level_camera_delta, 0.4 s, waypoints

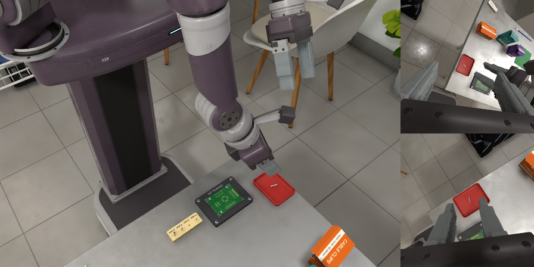R 141 621 449, 50 85 13, 25 0 -97, 40. L 195 487 557, 21 81 -54, -59 -34 -74, 94. Camera 737, 0 76 64, 100 1 0

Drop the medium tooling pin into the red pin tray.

done
